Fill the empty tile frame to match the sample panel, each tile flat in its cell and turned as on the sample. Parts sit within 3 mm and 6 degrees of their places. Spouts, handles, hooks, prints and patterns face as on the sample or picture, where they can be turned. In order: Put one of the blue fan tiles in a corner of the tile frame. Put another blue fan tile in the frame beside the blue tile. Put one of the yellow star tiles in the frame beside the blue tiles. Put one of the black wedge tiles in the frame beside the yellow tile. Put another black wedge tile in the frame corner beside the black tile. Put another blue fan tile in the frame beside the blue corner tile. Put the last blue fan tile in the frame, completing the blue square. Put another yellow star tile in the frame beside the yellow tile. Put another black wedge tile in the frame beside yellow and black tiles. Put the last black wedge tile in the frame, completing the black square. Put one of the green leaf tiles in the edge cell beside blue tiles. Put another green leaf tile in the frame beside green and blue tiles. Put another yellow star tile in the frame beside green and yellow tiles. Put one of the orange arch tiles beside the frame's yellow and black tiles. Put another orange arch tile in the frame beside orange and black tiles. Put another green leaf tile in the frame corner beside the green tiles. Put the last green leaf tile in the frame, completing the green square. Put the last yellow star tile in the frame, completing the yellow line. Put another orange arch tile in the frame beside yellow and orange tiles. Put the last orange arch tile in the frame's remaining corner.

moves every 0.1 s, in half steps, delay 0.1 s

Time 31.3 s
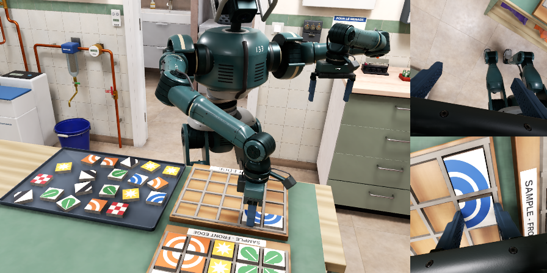C527 R538654432500600500480500402047e481579477 L607601521500600500400500495110e661563571

R500500500500498500510
R500500500500500500503
hold
R500498500
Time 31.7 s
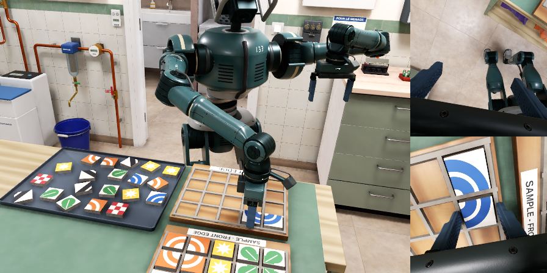C527 R538654432500600500480500402050e481579477 L607601521500600500400500495110e661563571

R500492500
R500484500
R496476502500498500500
R482472505500496500500
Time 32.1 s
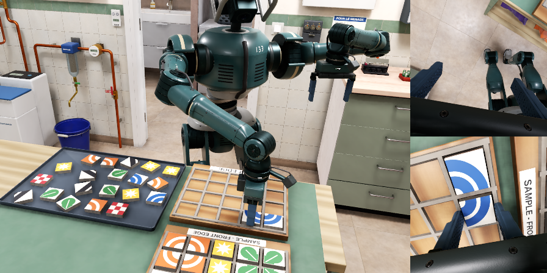C527 R537652432500600500480500402050e480577477 L607601521500600500400500495110e661563571

R463474511500494500500
R433482519502492500500e428472505
R408490526502488500500
R392496533500486500500
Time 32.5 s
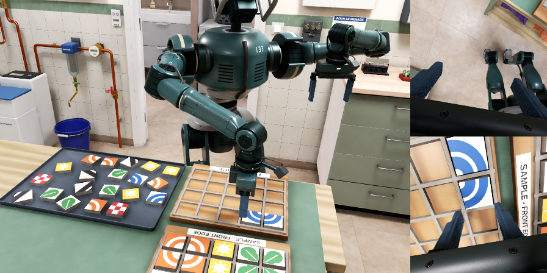C527 R527647435500600500485500401050e465572478 L607601521500600500400500495110e661563571

R386498536500484500500
R384500534502484502500
R382502534502484502500
R382500536500484502500
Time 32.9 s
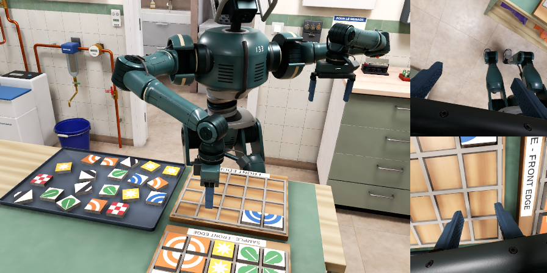C527 R503647442500600500496500400050e442571486 L607601521500600500400500495110e661563571

R380500536500482500500
R382500536502482500500e414502564
R382502536502484502500
R386502536502484502500
